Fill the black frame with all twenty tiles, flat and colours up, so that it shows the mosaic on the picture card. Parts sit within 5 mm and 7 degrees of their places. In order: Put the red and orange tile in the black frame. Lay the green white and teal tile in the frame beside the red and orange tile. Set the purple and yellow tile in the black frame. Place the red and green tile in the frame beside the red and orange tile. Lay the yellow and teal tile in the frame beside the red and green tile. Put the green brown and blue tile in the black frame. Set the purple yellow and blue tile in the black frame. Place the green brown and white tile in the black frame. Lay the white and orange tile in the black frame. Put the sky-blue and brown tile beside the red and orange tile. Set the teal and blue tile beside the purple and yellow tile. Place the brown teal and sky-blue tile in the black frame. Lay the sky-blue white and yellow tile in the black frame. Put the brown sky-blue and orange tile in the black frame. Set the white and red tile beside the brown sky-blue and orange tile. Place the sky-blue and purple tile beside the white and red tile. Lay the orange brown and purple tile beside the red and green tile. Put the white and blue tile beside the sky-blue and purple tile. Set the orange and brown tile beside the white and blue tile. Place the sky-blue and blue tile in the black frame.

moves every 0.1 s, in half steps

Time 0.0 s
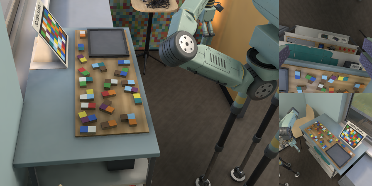C541 R578666530500600500534500406120e543633451

hold
B500499500
B501495500
B502489500
B503483500
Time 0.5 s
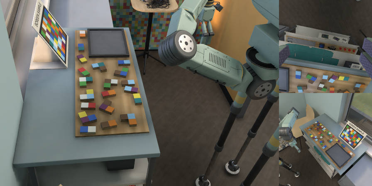C541 R577666531500600500534500406120e542633452

B504478500
B505473500
B505469500
B506465501
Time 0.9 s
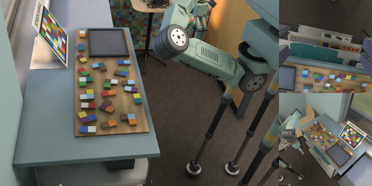C541 R572666540500600500534500406120e537633461

B506462501
B507459500
B507457500
B508456500
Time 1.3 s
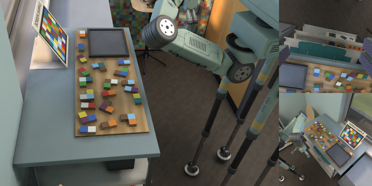C541 R563666555500600500535500406120e528633476

B508455501
B508455500
B508455500
B507456500
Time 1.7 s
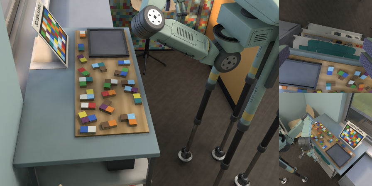C541 R554666571500600500535500406120e519633492

B507459501
B507461501
B506465500
B505468500
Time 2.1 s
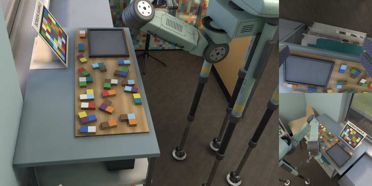C541 R546667585500600500535500406120e511633506

B504473500
B504478500
B503483500
B502488500
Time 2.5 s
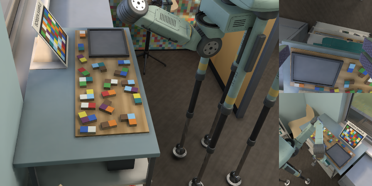C541 R541667593500600500535500406120e506633514

hold
hold
hold
hold
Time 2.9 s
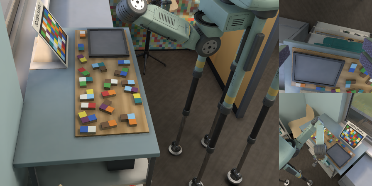C541 R540666594500600500535500406120e506633515

hold
R492500484500494500460
R483500464500486500460
R467500434500472500460
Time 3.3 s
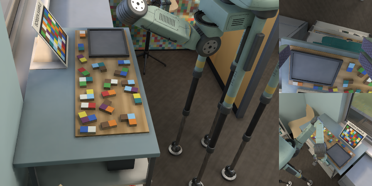C541 R539666591500600500539500408115e506633511

R458500411500462500460
R449500393500454500460e546514372
R445500386500452500467e571504362
R443500383497450499500e582504369
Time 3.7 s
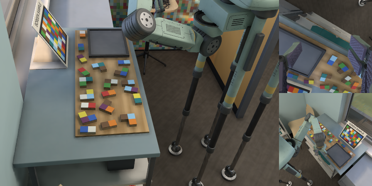C541 R530667574500600501561501421085e515636487

R442502381497450499500e599496377
R442518381497450499500e602506387
R444534384498452501500e611502402
R444546384498452501500e605516415
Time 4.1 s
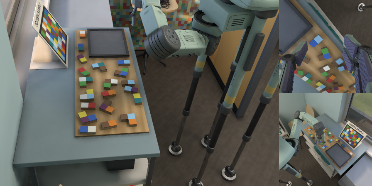C541 R517670547501600500587500450066e535638463

R443546383498450501500e598522429
R442546381498450501500e600508444
R443544383498450501500e589504458
R443542383498450501500e571514466
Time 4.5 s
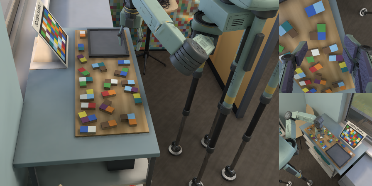C541 R505679523501600500599499483066e555640451

R442542385498452501500e552524473
R440542382498450501500
R442540385498452501500
R449536400498458501500
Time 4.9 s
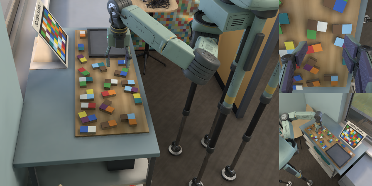C541 R494688499501600501598499518066e564645446

R458536418498464501500
R470532443498476501500
R482526466498486501500
R490516487498494501500
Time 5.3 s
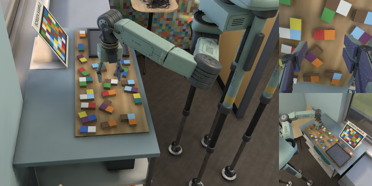C541 R488694486501600501593499536066e566649445

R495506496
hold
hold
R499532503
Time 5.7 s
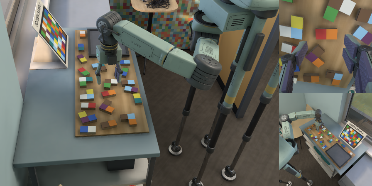C541 R487695486501600500593499537066e566649445

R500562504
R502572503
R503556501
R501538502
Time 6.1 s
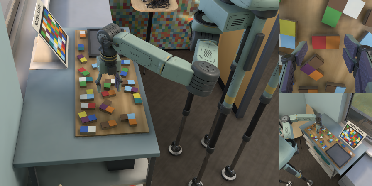C541 R487707486501600500593499537066e566655444

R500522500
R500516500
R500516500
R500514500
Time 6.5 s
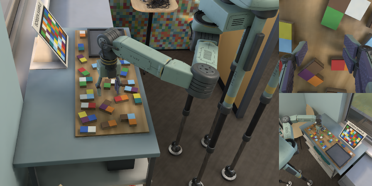C541 R487712486501600500593499537066e566657443

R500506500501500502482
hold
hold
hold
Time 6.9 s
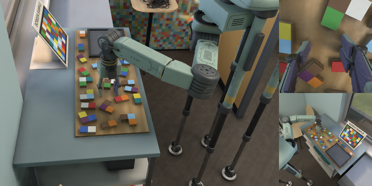C541 R487712486500600500593500537051e567657443

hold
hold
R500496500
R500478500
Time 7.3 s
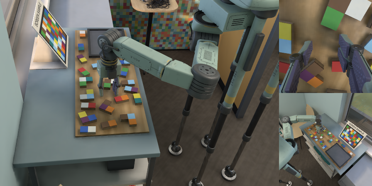C541 R488712486500600501593500537048e567657443

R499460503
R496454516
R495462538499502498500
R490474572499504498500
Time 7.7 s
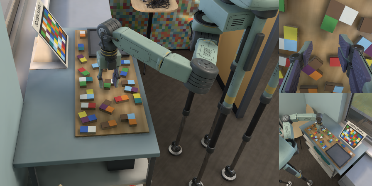C541 R487703491500600500593500536048e564653444

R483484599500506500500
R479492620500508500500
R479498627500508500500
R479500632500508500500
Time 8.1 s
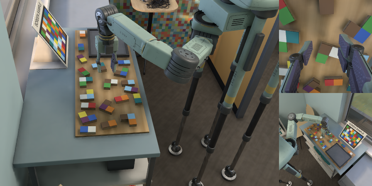C541 R483702516500600499595500531048e549648451

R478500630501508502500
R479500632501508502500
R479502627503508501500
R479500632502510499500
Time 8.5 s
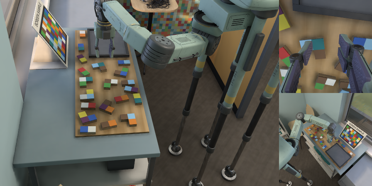C541 R479702542500600500597500526048e529645465

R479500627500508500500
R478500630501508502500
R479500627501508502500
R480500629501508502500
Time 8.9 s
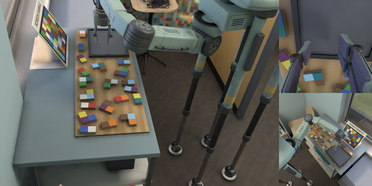C541 R475702569501600499598500520048e513644484

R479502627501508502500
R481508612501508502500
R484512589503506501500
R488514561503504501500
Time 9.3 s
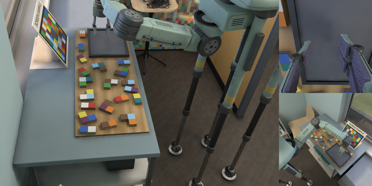C541 R471704590500600500599500516048e504644504

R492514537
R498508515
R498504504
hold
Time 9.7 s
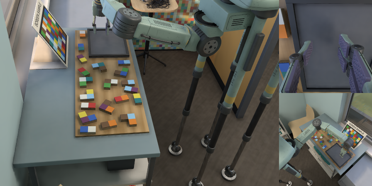C541 R471705594500600500599500515048e502646509

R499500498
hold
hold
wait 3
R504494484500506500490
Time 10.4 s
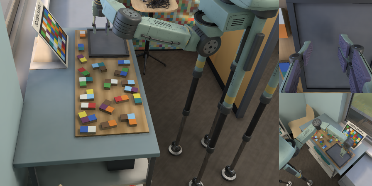C541 R471705594500600500599500515048e502646509

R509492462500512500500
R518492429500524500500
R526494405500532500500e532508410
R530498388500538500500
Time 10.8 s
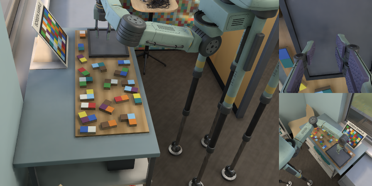C541 R474703581500600500600500500038e506646496

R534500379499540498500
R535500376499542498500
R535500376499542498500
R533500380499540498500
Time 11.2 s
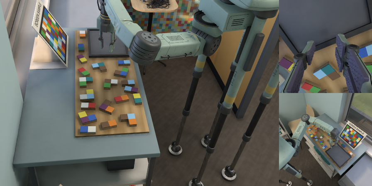C541 R481703553499600500595501468038e519649474

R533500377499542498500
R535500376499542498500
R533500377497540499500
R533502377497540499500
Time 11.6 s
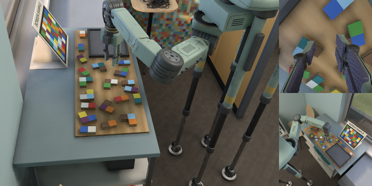C541 R488703528499600500582501443038e537654456

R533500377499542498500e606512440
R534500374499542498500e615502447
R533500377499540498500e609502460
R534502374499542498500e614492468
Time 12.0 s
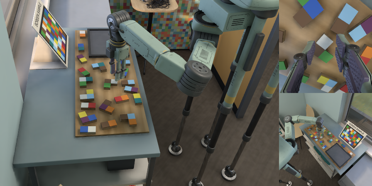C541 R495704503500600500562500421038e560656445

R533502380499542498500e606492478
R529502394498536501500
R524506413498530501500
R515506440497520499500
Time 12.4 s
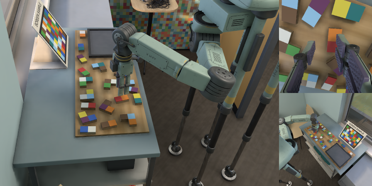C541 R501704482499600500541501409038e579658441

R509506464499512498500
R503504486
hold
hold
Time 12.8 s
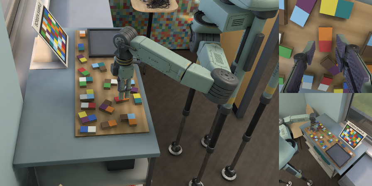C541 R501705479500600500538500407038e582659441

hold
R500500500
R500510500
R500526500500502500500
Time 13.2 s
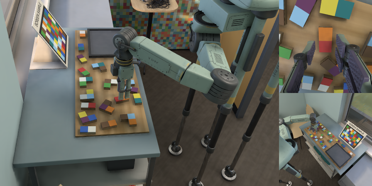C541 R501706479500600500538500407038e582659441

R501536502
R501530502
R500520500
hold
